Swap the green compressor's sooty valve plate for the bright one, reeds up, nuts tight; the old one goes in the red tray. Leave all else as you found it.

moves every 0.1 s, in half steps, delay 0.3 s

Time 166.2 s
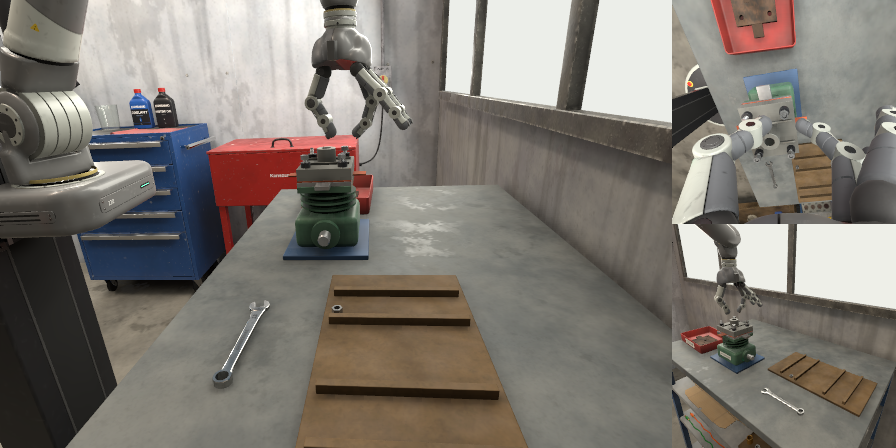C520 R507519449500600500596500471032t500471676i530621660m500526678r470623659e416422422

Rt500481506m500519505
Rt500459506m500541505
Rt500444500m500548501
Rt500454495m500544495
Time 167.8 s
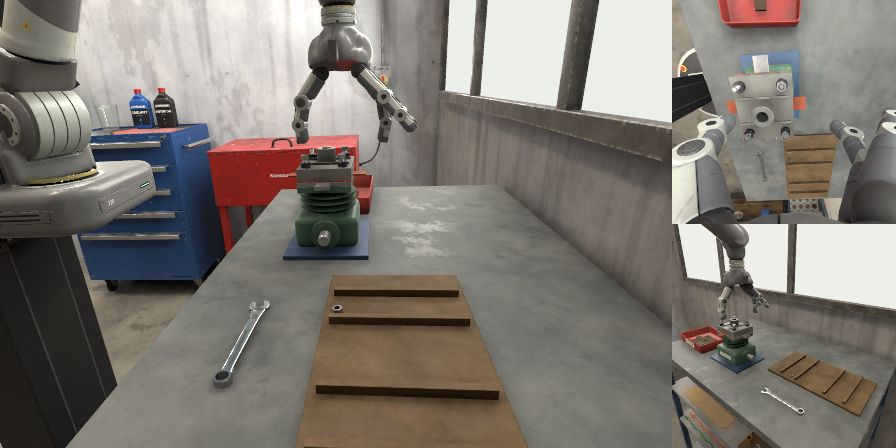C520 R506520435500600500598500482128t500422676i530624657m500574678r470625657e414421419

R496522434500486500500t500508499m500487500
R495528436500488500500t500508499m500487500e503506470
R497534440498488500500t500509500m500487496
R496540442498488500500t500509500m500488490
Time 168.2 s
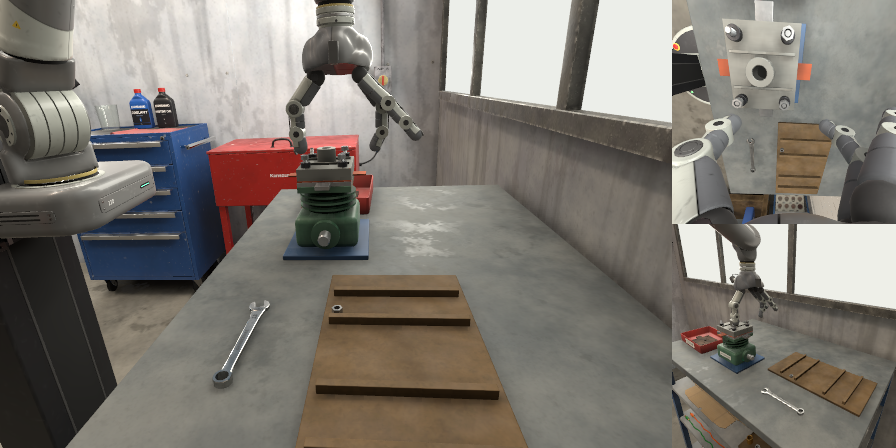C520 R505522420500600500600500493104t500430676i530624657m500558678r470625657e412421415

R496542444500488500500t500510500m500486483
R495542446500488500500t500510500m500489487
R494542444500490500500t500510500m500490493
R496542444500490500500t500512493m500491498
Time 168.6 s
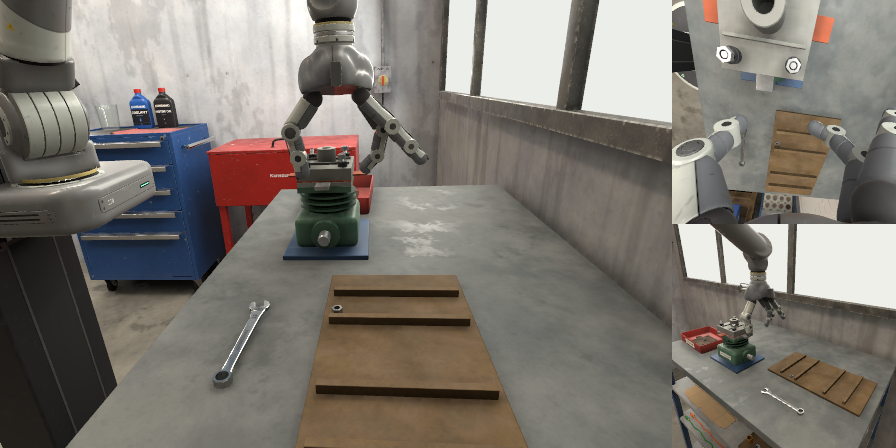C520 R504530406500600500600500503077t500440676i530624657m500540670r470625657e413422409

R496542444498488500500t500512489m500494499
R496542444498488500500t500512485m500495500
R495542446500488500500t500512488m500496500
R496542444500488498500t500510492
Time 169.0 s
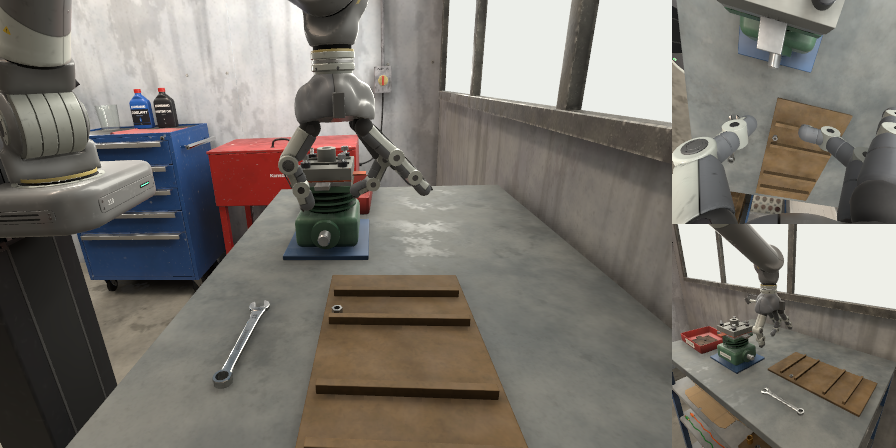C520 R503540394499600501599500512050t500454673i530624657m500527660r470625657e415425402

R496544444500490498500t500507497
R496542444500490500500t500505500
R496542444498488500500t500505501
R495540446498488500500t500503500m500498499e507526463
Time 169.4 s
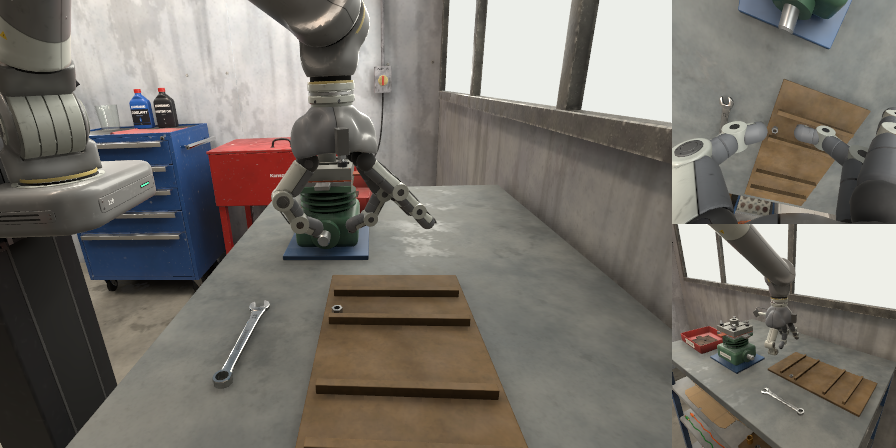C520 R502549381500600501598500521031t500468657i530624657m500523660r470625657e418430395

R496532457500492500500t500504499i500498502m500495498r500496503
R497524469500494498500t500501500i500500499m500499500r500499500
R499512486t500502499i500499501m500498499r500499501
R499502496498498500500t500501500i500502498m500503501r500503498
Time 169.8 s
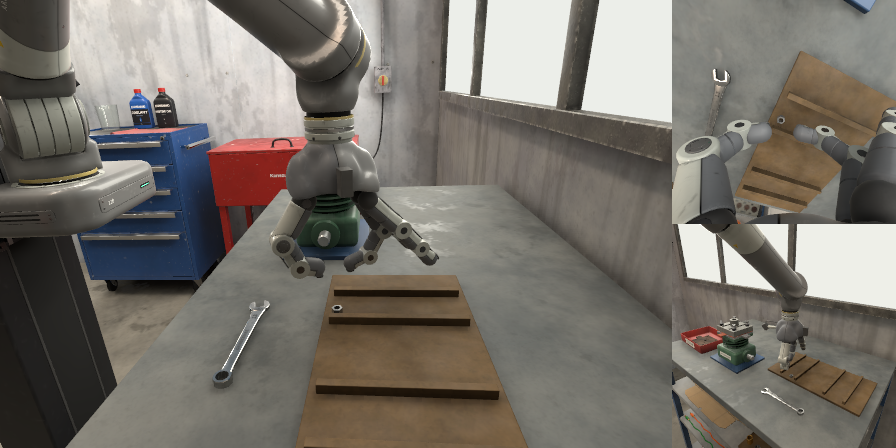C520 R501559369499600500596501529026t500473658i530624657m500521660r470624657e420435387

R500500500i500504496
Ri500503497
Ri500503497
R502508502t500501500i500504496
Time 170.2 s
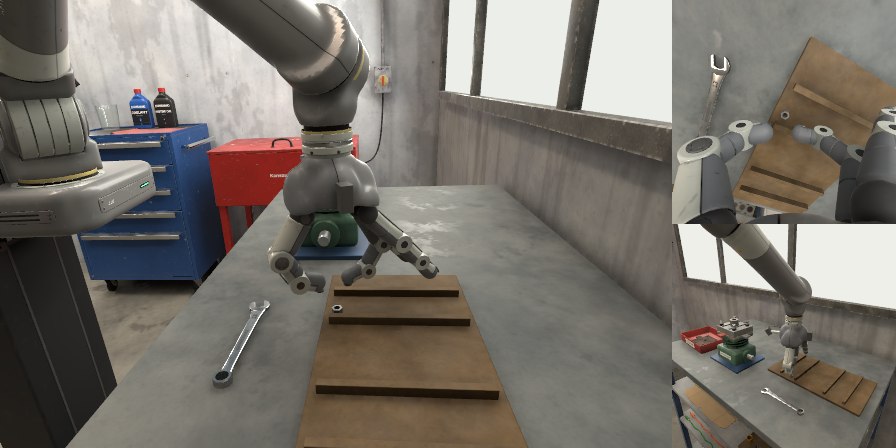C520 R501561366500600500595500532023t500474657i530622659m500521659r470625657e421437384

R504518503500498500500
R504524503
R501522504500498500500
R500520502500498500500
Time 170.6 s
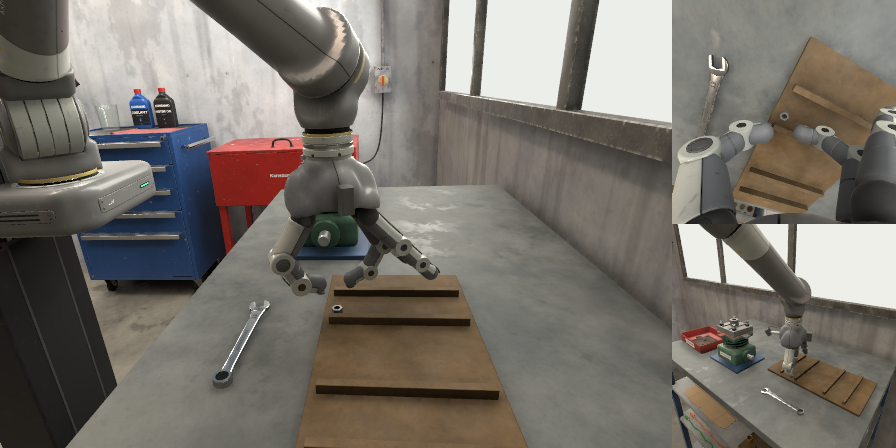C520 R501562367500600500595500532024t500475658i530622659m500522660r470625657e421438385

R500518500500498500500
R500516500
R500514500
R500508500
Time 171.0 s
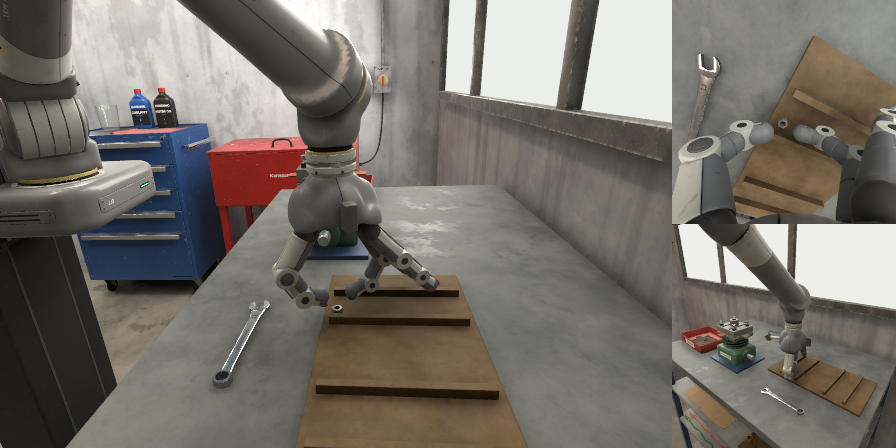C520 R502567367500600500594500533024t500475658i530622659m500522660r470625657e423440383

hold
hold
hold
R500500500
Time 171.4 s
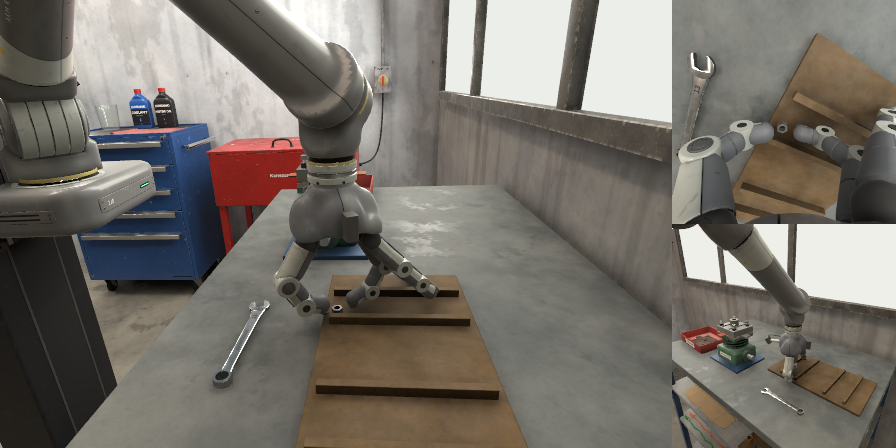C520 R502570367500600500594500534024t500475658i530622659m500522660r470625657e425441383

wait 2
Rt500505500i500503497m500495500
hold
Rm500495500
Rt500503500m500495500
Rt500503500m500495500
Rt500503500m500495500
Rt500504500m500495500
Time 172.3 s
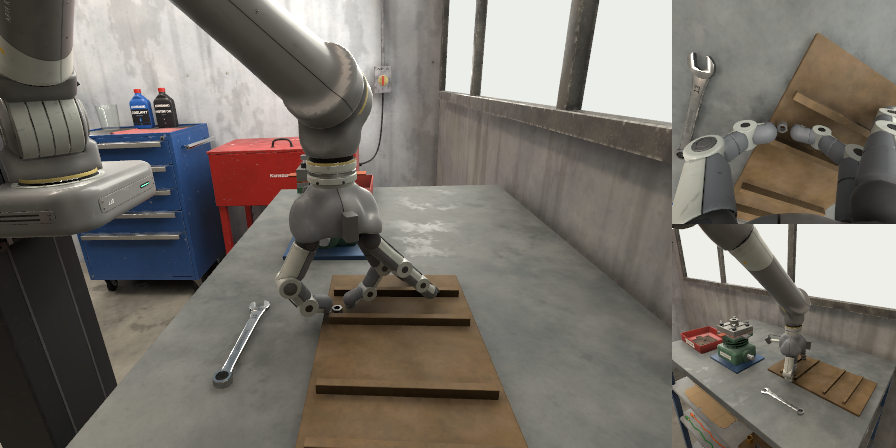C520 R502570367500600500594500534015t500479658i530621660m500518660r470625657e425441383

Rt500504500m500495500
Rt500501500m500499500
R500496500t500501499i500503498m500497498r500499501
R500490500500500498500t500502498i500499501m500495497r500495504
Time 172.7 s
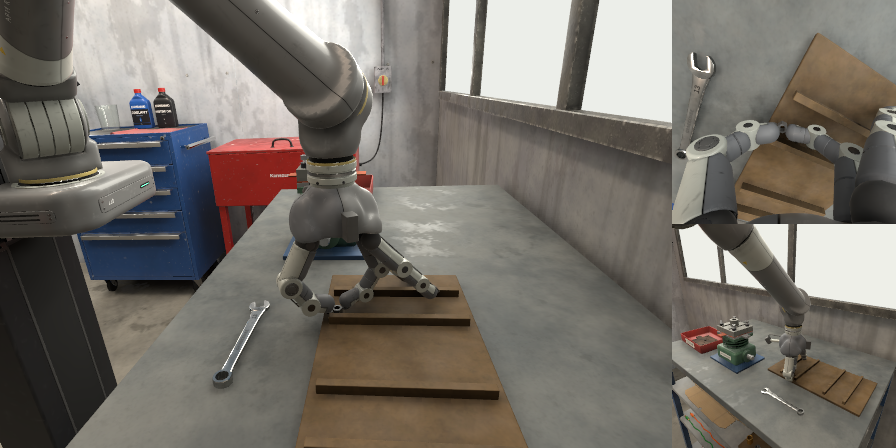C520 R502570367500600500594500534006t500482658i530621660m500512660r470625657e425441383

R500484500i500494504m500495497r500492507
R500482500t500504498i500492506m500494497r500492506
R500482502i500492506r500492506
R500482502i500492505r500493505
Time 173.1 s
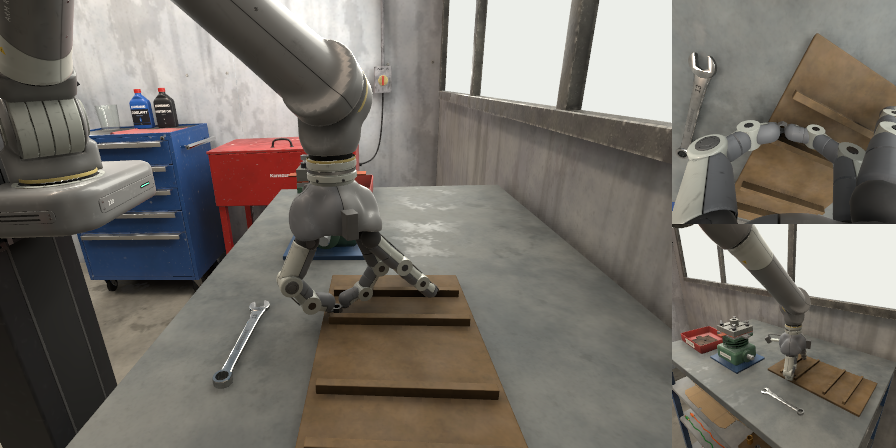C520 R502569367500600500594500534006t500483658i530622659m500511660r470623659e424441383

R500482500i500492505r500492505
R500482500i500492505r500492505
R500486500i500492505r500493504
Ri500493504r500494503
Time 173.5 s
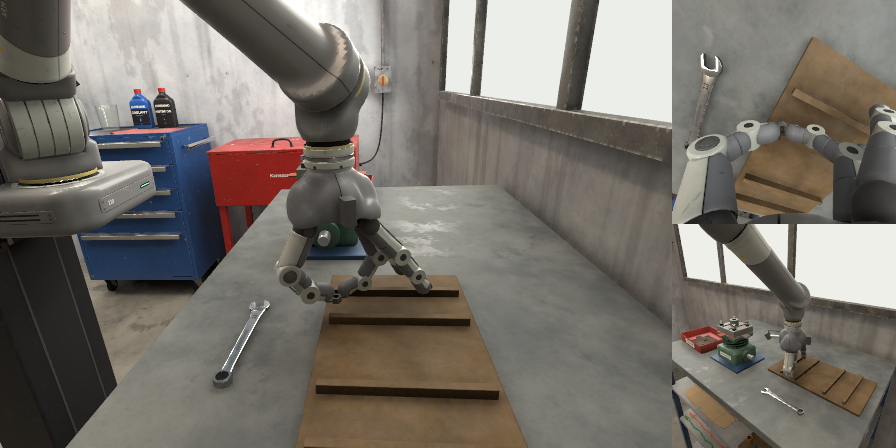C520 R502565367501600500594499534005t500483658i530612667m500511660r470613666e422439384

hold
Rr500496502
hold
R499490504
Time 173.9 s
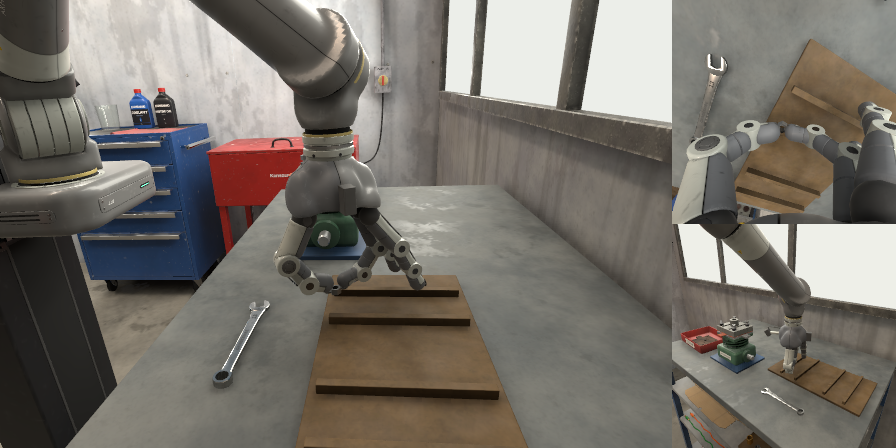C520 R502562367501600500594499534005t500483658i530602673m500511660r470604672e421438385

R500474510
R497458530500504500500
R492448555500508500500
R488444575500512502500
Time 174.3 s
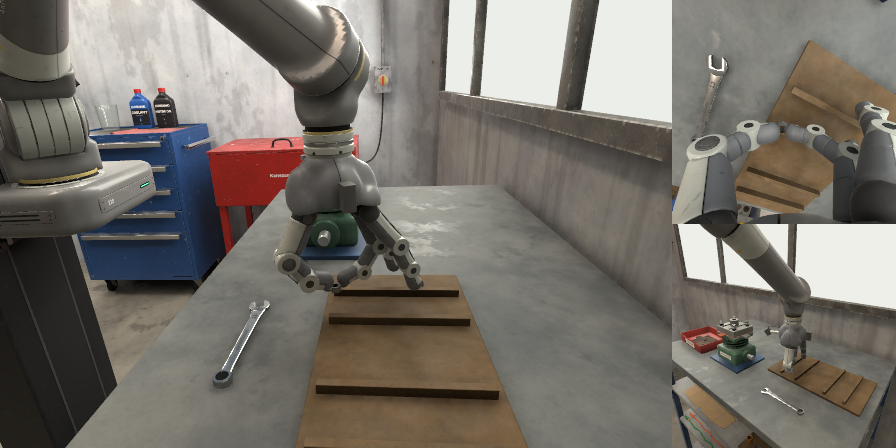C520 R502561368501600500594499534005t500483658i530600674m500511660r470600673e421437385

R489440585500512502500
R489438585500512500500
R487438585500512500500
R489438585500512500500
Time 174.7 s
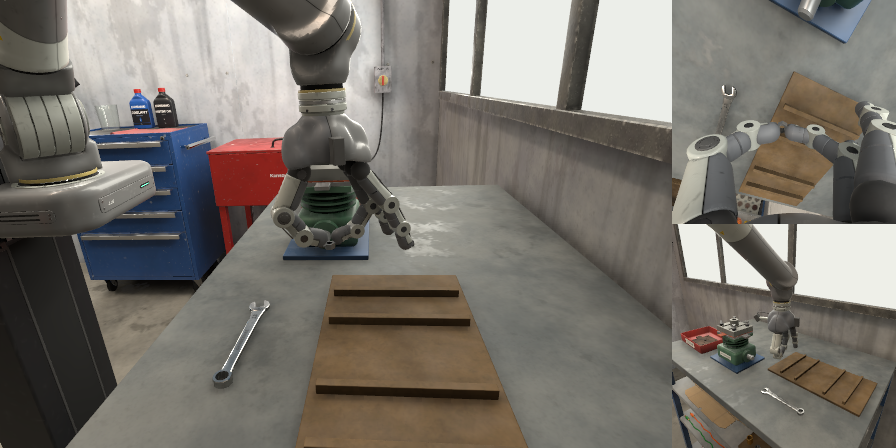C520 R500549381500600500596500527005t500483658i530600674m500511660r470600674e417430393

R489440585502512502500
R489440585502512502500
R489440585502512500500
R488448589502514500500
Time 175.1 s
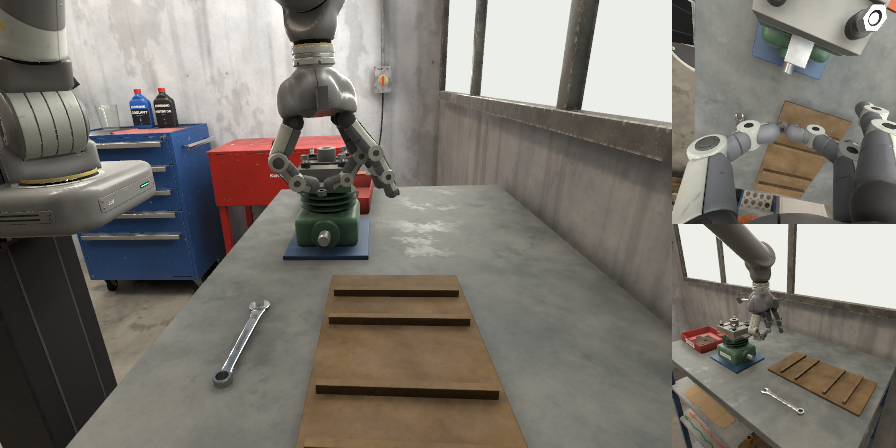C520 R497535400501600499598499518005t500483658i530600674m500511660r470600674e409422406

R487458595500514502500
R488472599500514502500
R487484603502514500500e492496521
R486500599502514500500e501498514
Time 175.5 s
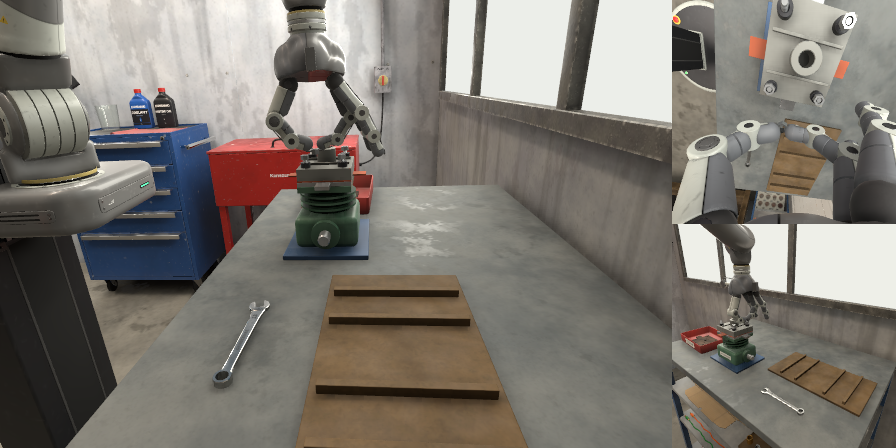C520 R494523420501600500600499507005t500483658i530600674m500511660r470600674e403417416

R488512591500514500500
R491522572502510500500
R495526542502506500500
R497520516
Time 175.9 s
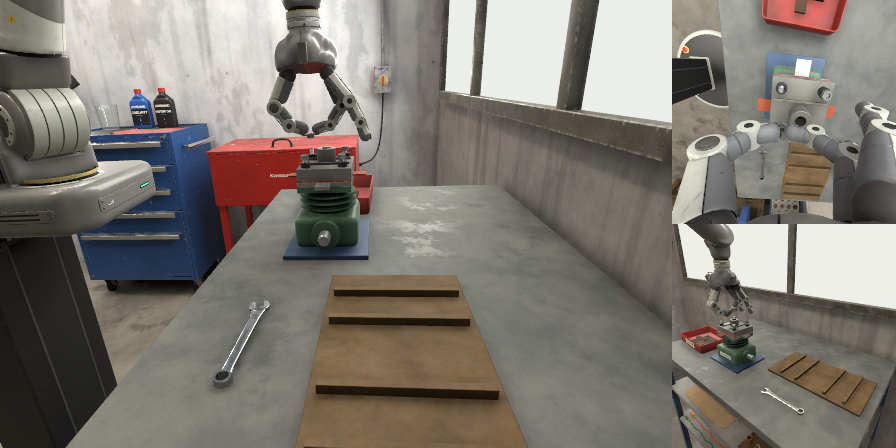C520 R491520442501600499600499496005t500483658i530600674m500511660r470600674e401415422

R499510504
hold
hold
hold
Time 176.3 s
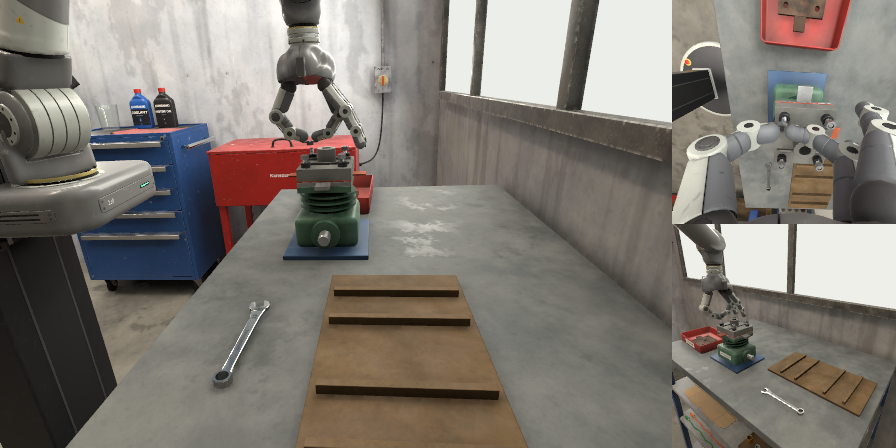C520 R490525451500600499600500492005t500483658i530600674m500511660r470600674e403416423

R505502497
R507504495
R505506497
R500508500
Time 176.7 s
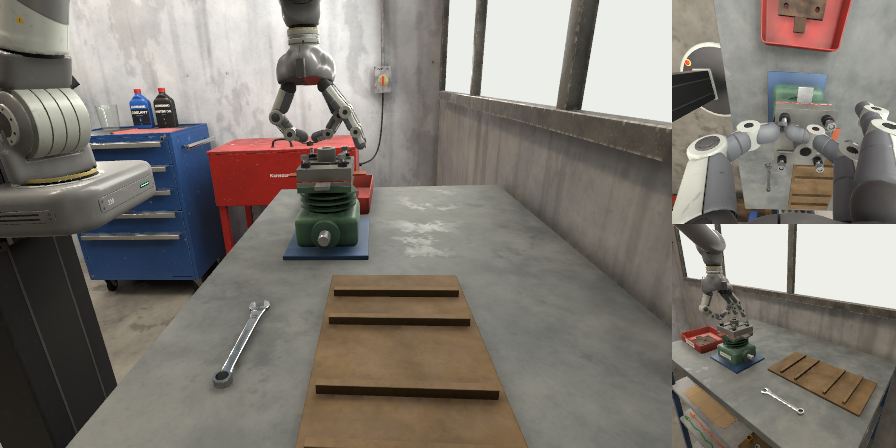C520 R490525451500600500600500492005t500483658i530600674m500511660r470600674e403416423

R500510500
R500508500
R500506500
hold
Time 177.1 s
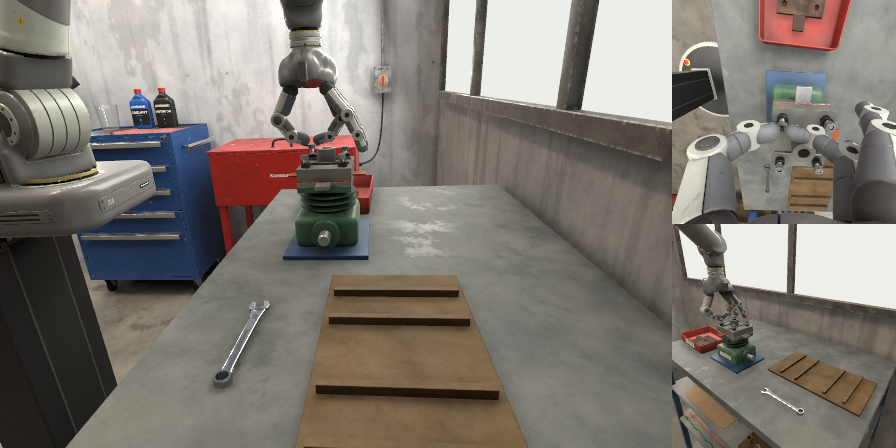C520 R491527450500600500600500492005t500483658i530600674m500511660r470600674e405417423

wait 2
Rt500502499m500497499
R500502500500498500500t500499500m500499500
Rt500498500m500502500
R500498498500502500500t500497500m500503500
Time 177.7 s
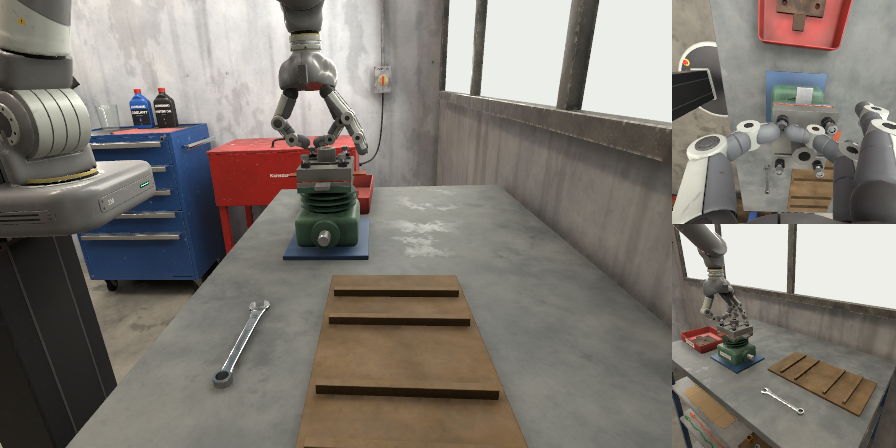C520 R491528450500600500600500492005t500483659i530600674m500511660r470600674e405417423

R500488500t500494500i500506497m500509500r500506497
R500478500t500494500i500515491m500510500r500514491
R500474500i500516490r500518489
R500474500i500514490r500515490
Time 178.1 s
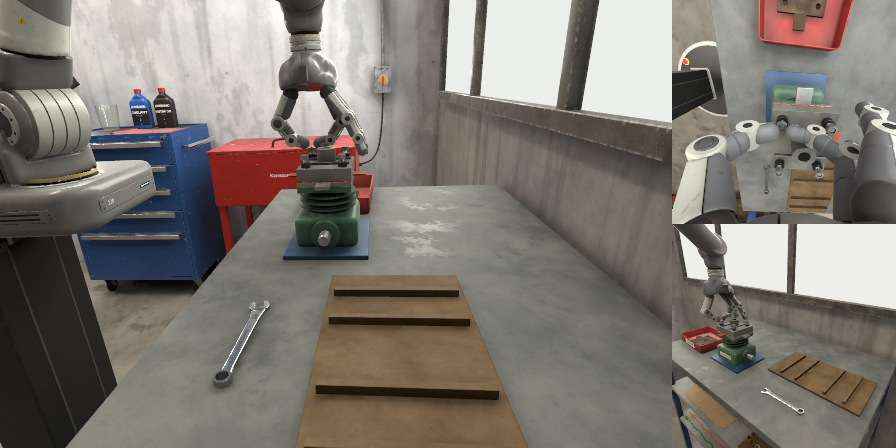C520 R491528450500600500600500492008t500481659i530600674m500512660r470600674e405417423

R500476500i500510492r500510492
R500478500i500507494r500505495
Rr500504496
Rt500501500r500505496
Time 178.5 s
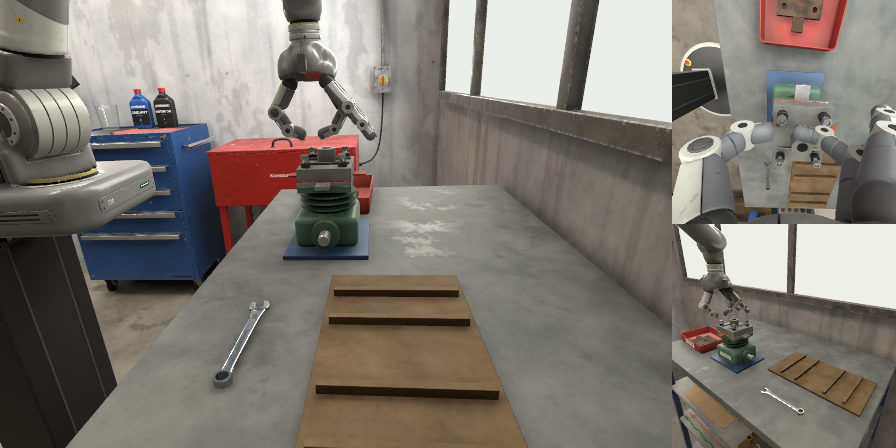C520 R491523450500600500600500492023t500476658i530617664m500522660r470619662e403416423

R500500500i500501499
Ri500501499
Rr500501499
Rt500492508i500496504m500508507r500496504
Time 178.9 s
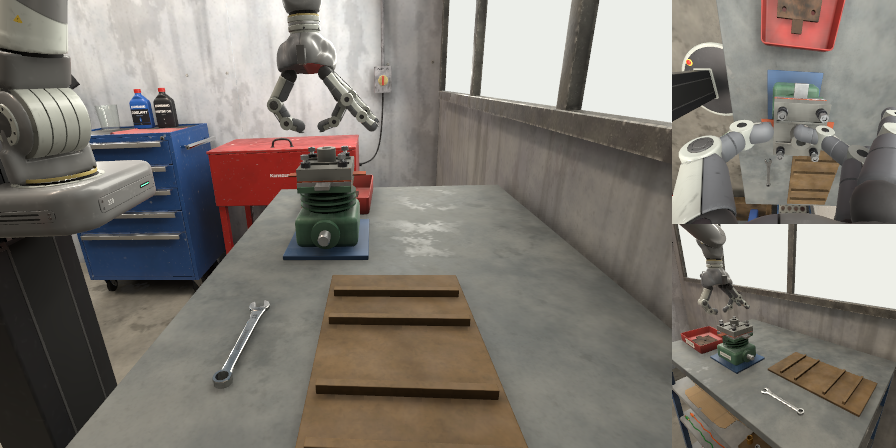C520 R491520450501600500600499492024t500475658i530623658m500522660r470620661e402416424

Rt500474518i500485512m500529518r500485512
Rt500449519i500474517m500546518r500474517
Rt500446511i500474516m500551510r500476515
Rt500457500i500481509m500535501r500481509
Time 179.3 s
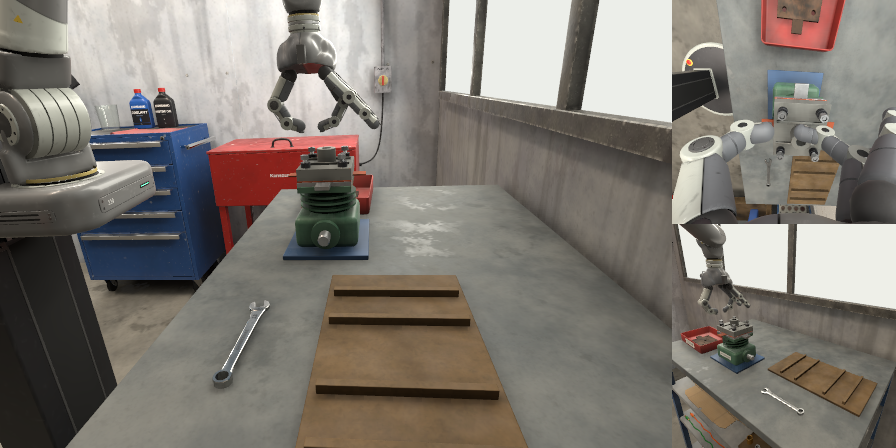C520 R491520450500600500600500492024t500476659i530624657m500523661r470624657e402416424

Rt500476496i500490504
Rm500510497r500494502
Rt500495498m500507498
R502500498500496500500t500502499i500495500m500498499r500494501
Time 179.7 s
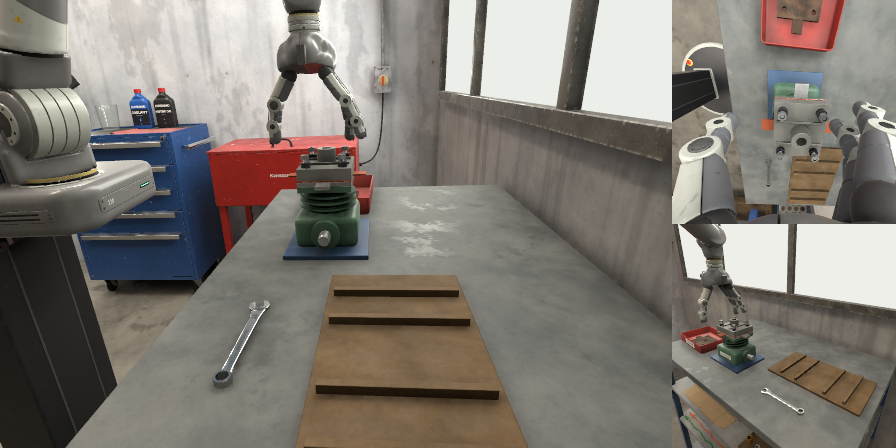C520 R491520450500600500600500492139t500418679i530595676m500580681r470596676e402416424

R513500494500478500500t500511500i500487501m500488500r500487501
R526500489500456500500t500511500i500488500r500488500
R535500486500444500500t500510499i500489499m500489499r500490499
R537500484500440500500t500508499i500490499m500489499r500490499
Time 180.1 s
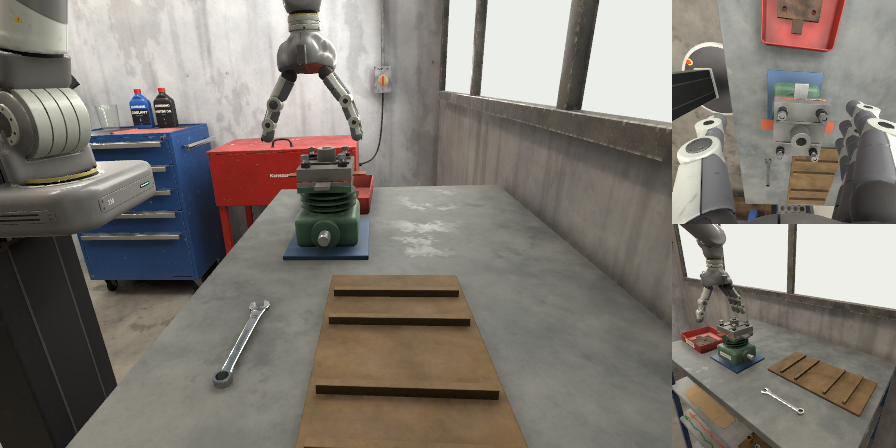C520 R491520450500600500600500493152t500409676i530589678m500588678r470589678e402416424

R537500484500440500500t500507500i500489500m500489500r500489500
R537502484500440500500t500506500i500487500m500487500r500488500e536520472
R537500484500438500500t500507500i500489500m500494500r500489500
R537500484500438500500t500508499i500495500m500495500r500495500
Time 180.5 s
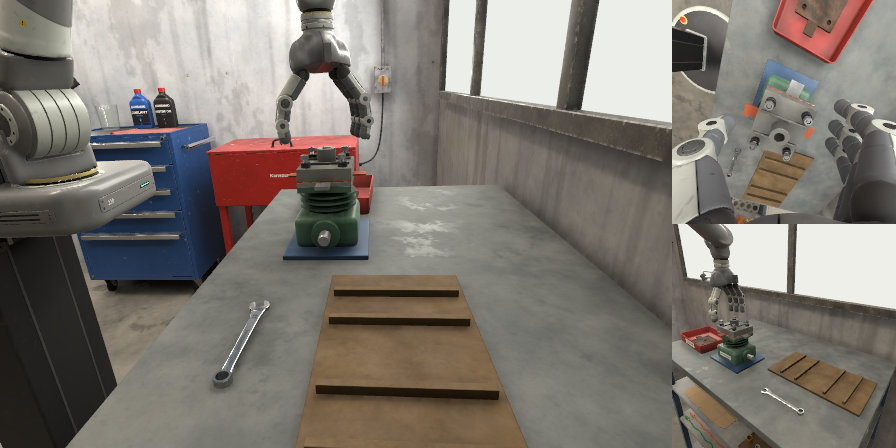C520 R498520447500600500594500533126t500422676i530573678m500571678r470573678e408418420

R539500485500440498500t500509499i500497500m500497500r500496500
R537500486500440498500t500509500
R537500484500438500500t500503501i500495500m500495500r500495500
R537502486498440500500t500501500i500499500m500499500r500499500
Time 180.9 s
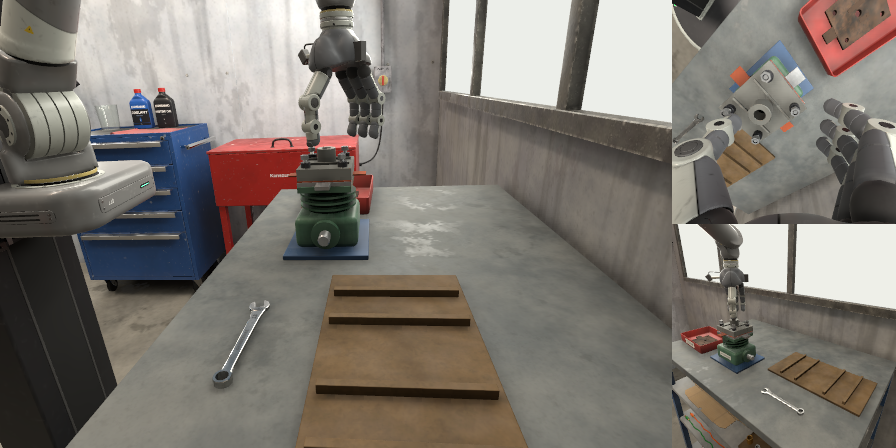C520 R506520444500600500569500573107t500431676i530560678m500561678r470560678e416423414

R532510490500448500500t500504500i500498500m500498500r500498500
R524516490500458500500t500514499i500494500m500494500r500494500
R514522492500476498500t500502500i500501500m500501500r500501500
R504522499t500499500
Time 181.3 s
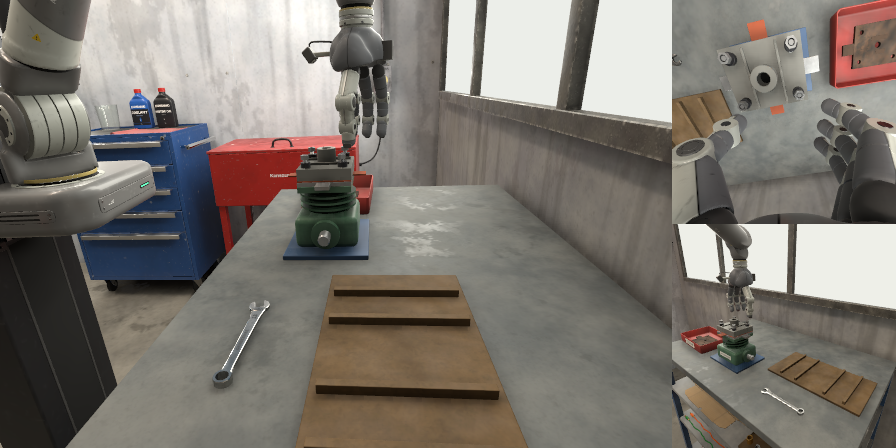C520 R515520441500600500528500596097t500436676i530557678m500557678r470557678e424428410

R500514502
hold
hold
hold
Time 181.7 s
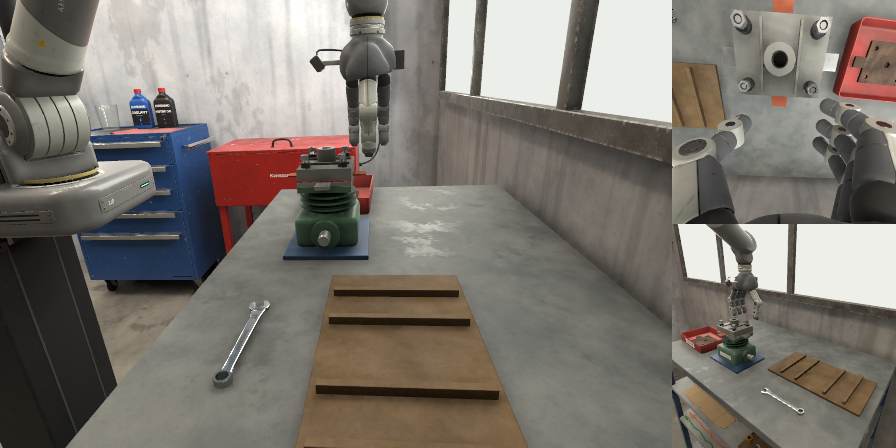C520 R518524439500600501508499600091t500442676i530556678m500556678r470556678e428431408

R500508498
R494514499498500500500
R459510503e473482493
R423502509500500500500e442462496
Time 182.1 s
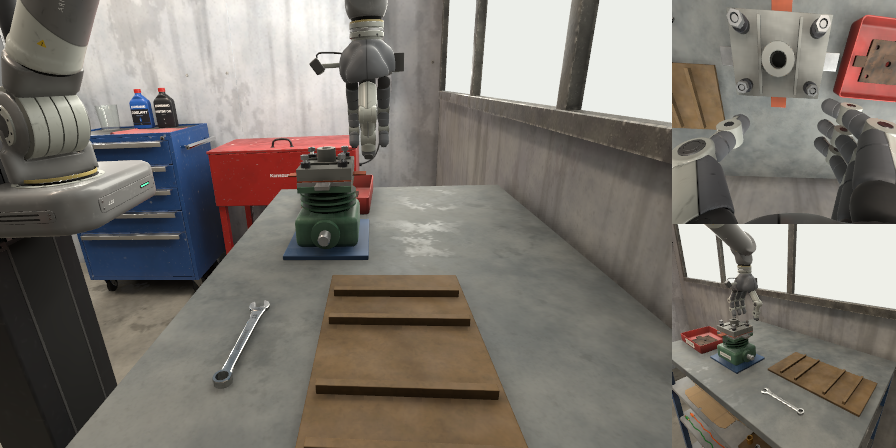C520 R518525439500600501508499600094t500440676i530558678m500558678r470558678e428431408

R405498507
R405498507
R399498518
R404498511
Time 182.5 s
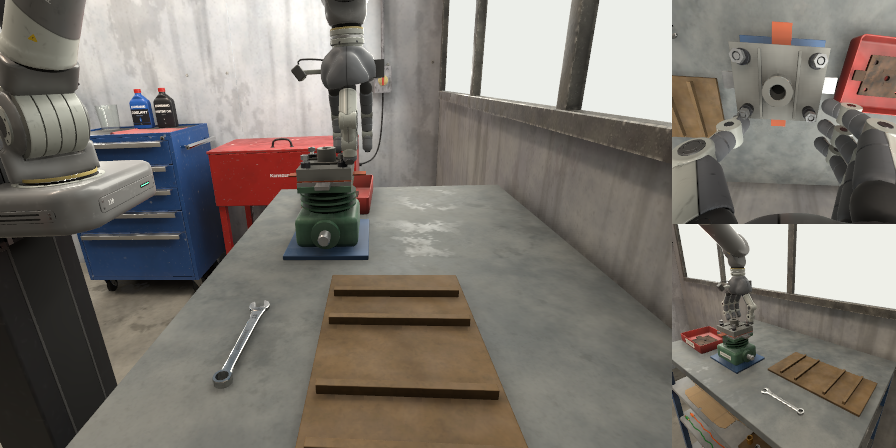C520 R509527439502600499507501600098t500437676i530558678m500558678r470558678e421427407

R409500506
R404500511
R440496493t500504500
R483500472
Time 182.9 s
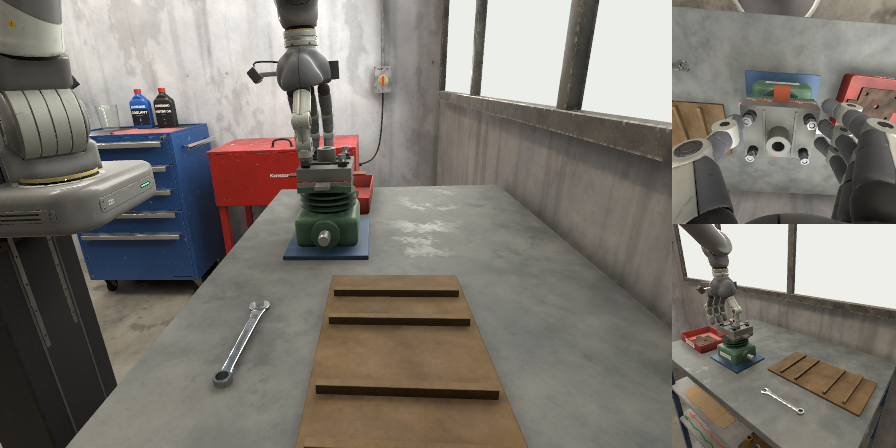C520 R490527441502600499507501600100t500434676i530558678m500558678r470558678e403417413

R525502474
R551500489
R564498495
R569500490
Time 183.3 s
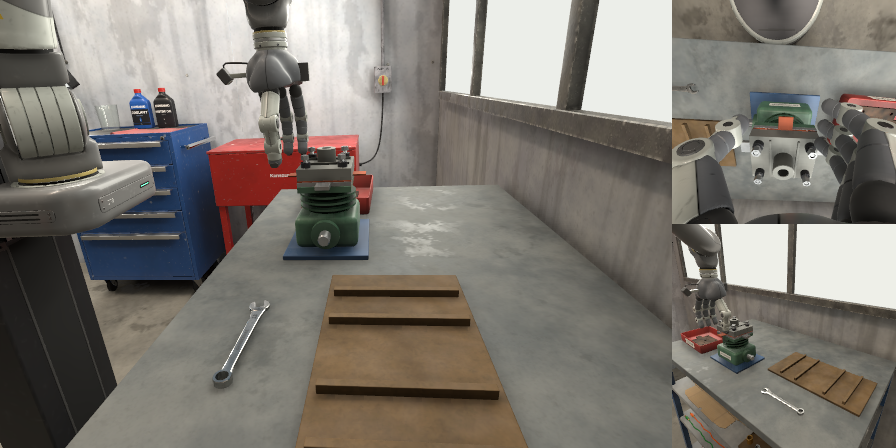C520 R476527439501600500508500600095t500440676i530558678m500558678r470558678e390413423

R565500491r500496500
R565498491
R565500491m500494500r500499500
R569500490m500498500e553532477
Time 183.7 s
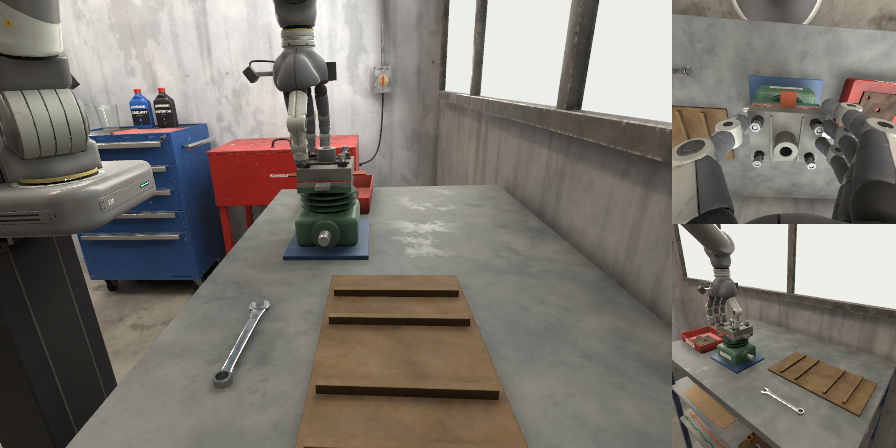C520 R490527438500600500507500600101t500440676i530558678m500564677r470559678e402417413

R567500488i500494500e553532479
R563500491
R565498491i500499500
R558500496m500494500
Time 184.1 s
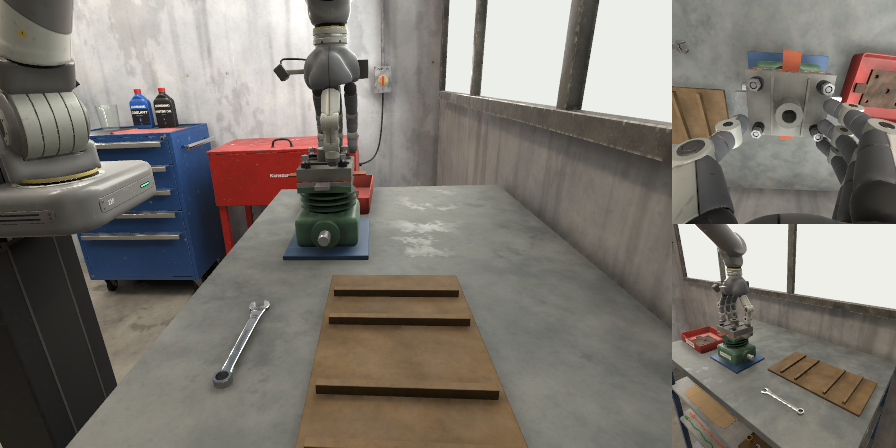C520 R504527437499600500508500600097t500440676i530559678m500560678r470559678e415424407

R545498508m500499500
R516500523i500493501
R467498525i500498500
R426496515
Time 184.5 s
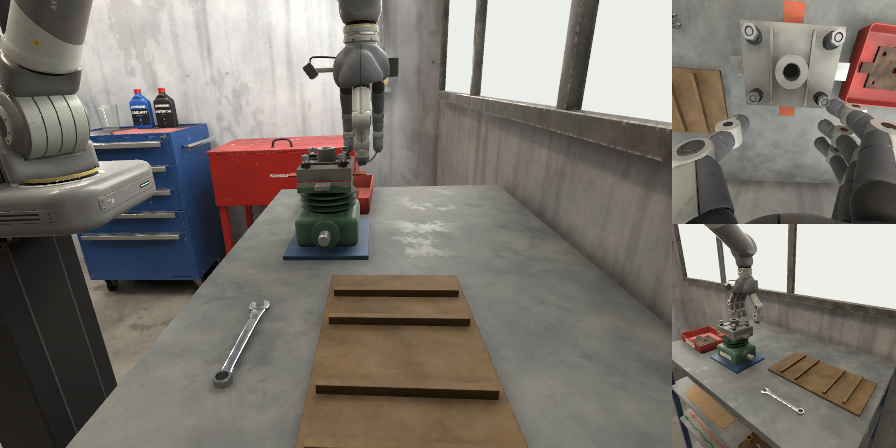C520 R517527436500600500508500600094t500440676i530561677m500558678r470558678e426430406

R407498508
R403500507
R399498518
R404498513
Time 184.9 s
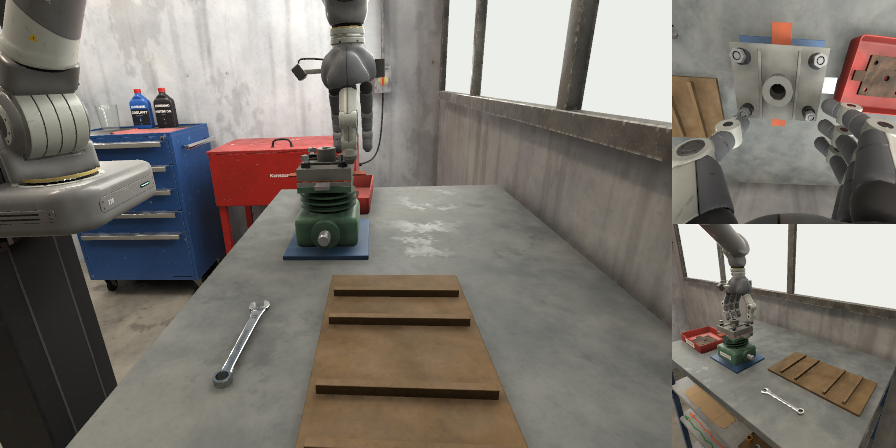C520 R509527439502600499507501600098t500437676i530557678m500558678r470558678e422427408

R409500506t500501500
R403500511
R440498495t500504500
R482500474
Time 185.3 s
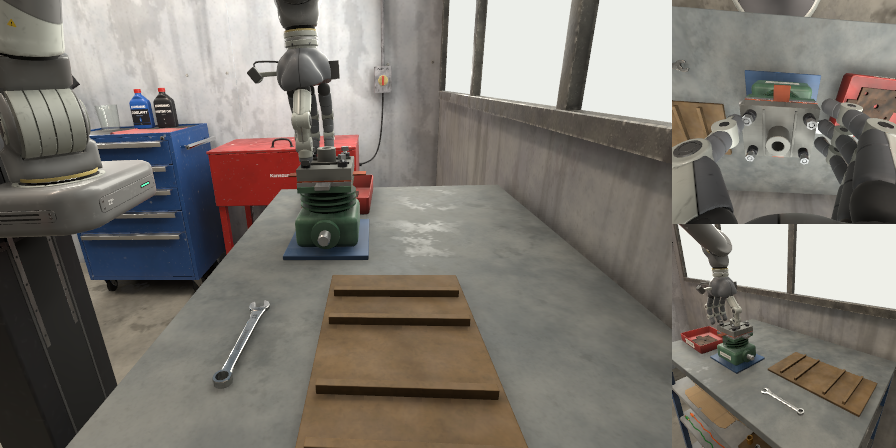C520 R487527441501600500507500600101t500434675i530558678m500558678r470558678e403417414

R525500472e524510468
R549500487
R562500495
R569500490
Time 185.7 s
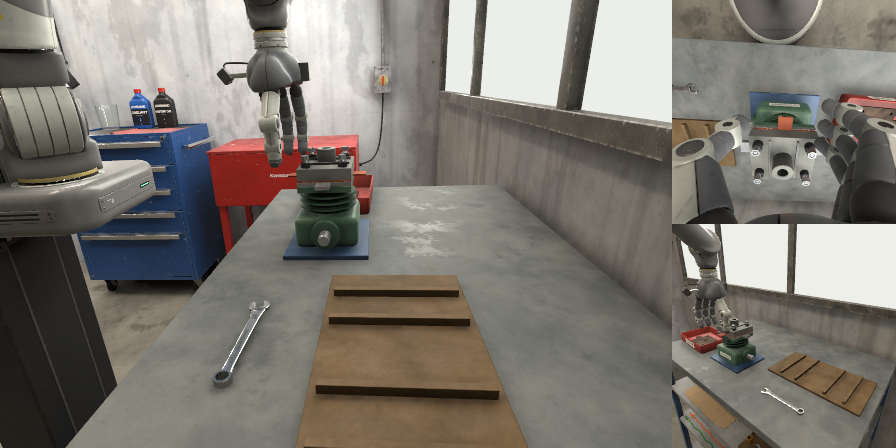C520 R477527439501600500508500600095t500440675i530558678m500558678r470558678e390412423

R565500491
R565498491
R564502493m500493501
R569500490m500498500
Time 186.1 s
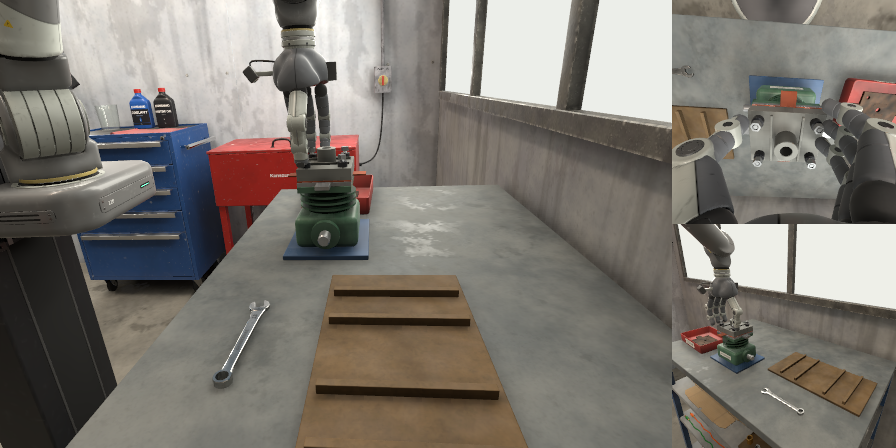C520 R490527438500600500507500600102t500440675i530558678m500565677r470558678e402417412

R567500488i500494501
R562500493
R567498492i500500501
R558500492m500494501
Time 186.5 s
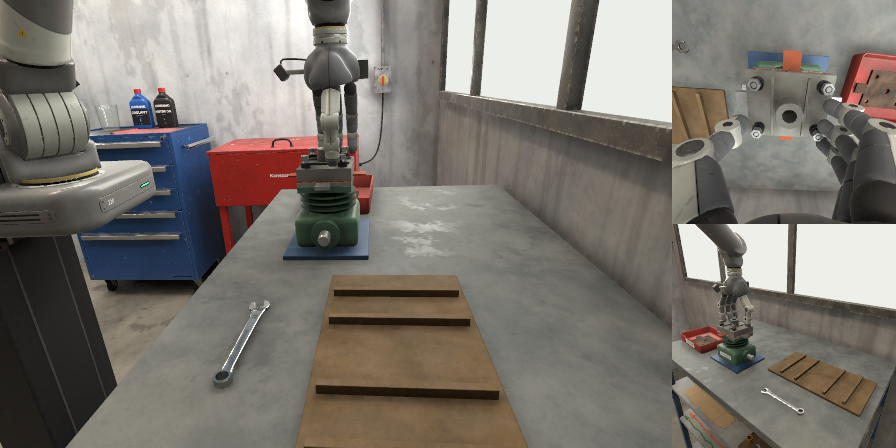C520 R504527437499600500507500600097t500440675i530559678m500560678r470559678e415424407

R538498493m500498501
R513500496i500493499
Ri500496499m500501500
hold
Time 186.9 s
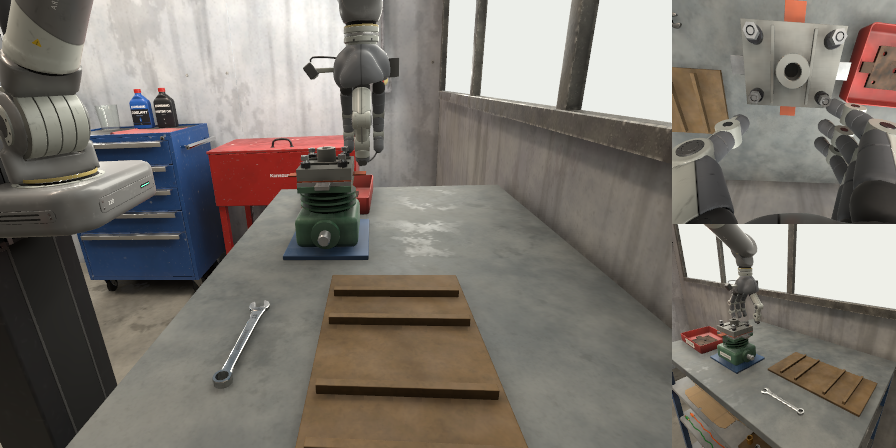C520 R517527435500600500508500600094t500440675i530562678m500558678r470558678e426430406

R500500502i500498500
R503498515
R501498529
R467500525i500500501e479486502
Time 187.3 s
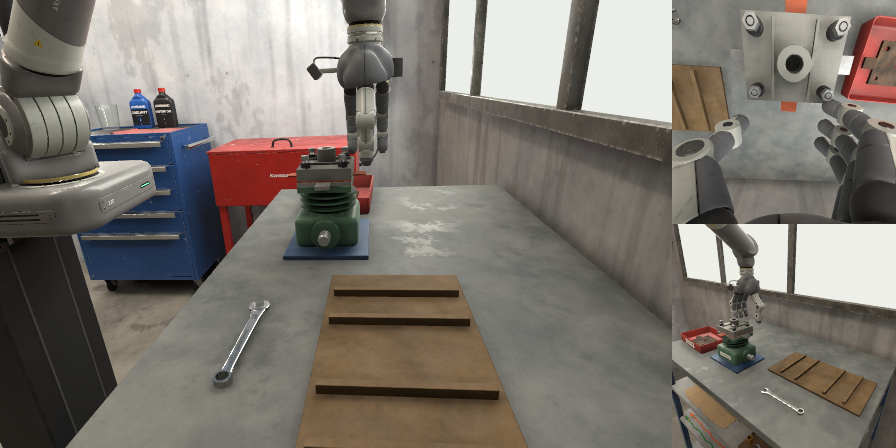C520 R517527435500600500509500600095t500440675i530558678m500558678r470558678e427431406

R426500513i500501500e443464498
R408496506i500501500
R405498509
R401500519
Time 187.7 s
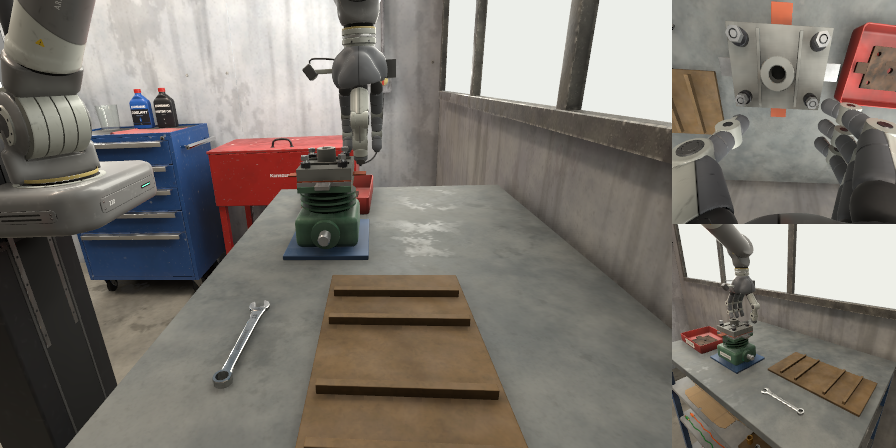C520 R513527440500600500508500600095t500440675i530557678m500558678r470558678e425430407

R404498511
R408500506
R403500511t500506501
R440496495
